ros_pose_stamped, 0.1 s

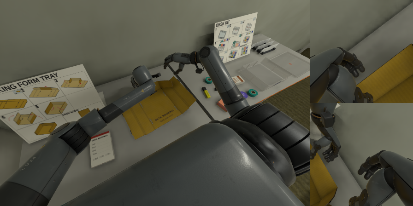R 532 -366 157, 31 25 -92, 74 55 40, 52, tips 17 13 124, 27 81 125, 6 81 124, -16 81 121. L 561 -172 62, -5 0 -100, -100 -1 5, 49, tips 17 -13 123, 27 -79 124, 6 -79 124, -15 -76 121. Base. Head -28 58. Camera 112 -34 618, 47 -25 -85, -47 -88 0
right_pose: {position: {x: 0.5320, y: -0.3660, z: 0.1566}, orientation: {x: 0.437, y: 0.877, z: 0.184, w: 0.083}}
right_gripper: {position: 0.0517}
right_thumb: {thumb_x: 0.0173, thumb_y: 0.0128, thumb_z: 0.1239}
right_index: {index_x: 0.0267, index_y: 0.0810, index_z: 0.1246}
right_middle: {middle_x: 0.0056, middle_y: 0.0810, middle_z: 0.1243}
right_ring: {ring_x: -0.0157, ring_y: 0.0812, ring_z: 0.1209}
left_pose: {position: {x: 0.5610, y: -0.1718, z: 0.0618}, orientation: {x: 0.710, y: -0.703, z: -0.018, w: 0.019}}
left_gripper: {position: 0.0491}
left_thumb: {thumb_x: 0.0168, thumb_y: -0.0134, thumb_z: 0.1233}
left_index: {index_x: 0.0265, index_y: -0.0795, index_z: 0.1239}
left_middle: {middle_x: 0.0056, middle_y: -0.0785, middle_z: 0.1244}
left_ring: {ring_x: -0.0152, ring_y: -0.0756, ring_z: 0.1208}
base: {forward: 0.0000, left: 0.0000, turn_left: 0.000}
head: {pan: -0.489, tilt: 1.011}

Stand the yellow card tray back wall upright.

right_pose: {position: {x: 0.5427, y: -0.3565, z: 0.1539}, orientation: {x: 0.479, y: 0.865, z: 0.134, w: 0.068}}
right_gripper: {position: 0.0515}
right_thumb: {thumb_x: 0.0171, thumb_y: 0.0133, thumb_z: 0.1239}
right_index: {index_x: 0.0265, index_y: 0.0810, index_z: 0.1247}
right_middle: {middle_x: 0.0056, middle_y: 0.0807, middle_z: 0.1245}
right_ring: {ring_x: -0.0159, ring_y: 0.0811, ring_z: 0.1209}
left_pose: {position: {x: 0.5588, y: -0.1507, z: 0.0927}, orientation: {x: 0.705, y: -0.710, z: 0.005, w: -0.011}}
left_gripper: {position: 0.0519}
left_thumb: {thumb_x: 0.0172, thumb_y: -0.0125, thumb_z: 0.1232}
left_index: {index_x: 0.0265, index_y: -0.0805, index_z: 0.1249}
left_middle: {middle_x: 0.0056, middle_y: -0.0801, middle_z: 0.1242}
left_ring: {ring_x: -0.0158, ring_y: -0.0816, ring_z: 0.1206}
base: {forward: 0.0001, left: 0.0000, turn_left: 0.000}
